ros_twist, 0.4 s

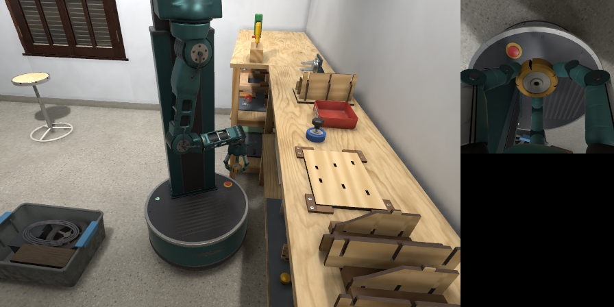R -13 212 417, 0 0 -100, 91 -42 0, 50, tips 0 -33 152, 28 16 151, -29 17 152. Base. Camera 1006 -196 1244, -78 28 -56, 33 95 3

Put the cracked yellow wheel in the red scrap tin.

twist: {linear: {x: 0.000, y: 0.000, z: 0.032}, angular: {x: 0.00, y: 0.00, z: 0.00}}
gripper: {position: 0.035}
thumb: {thumb_x: 0.000, thumb_y: 0.000, thumb_z: 0.000}
index: {index_x: 0.000, index_y: 0.002, index_z: 0.000}
middle: {middle_x: 0.000, middle_y: 0.000, middle_z: 0.000}
cmd_vel: {linear: {x: 0.000, y: 0.000}, angular: {z: 0.000}}
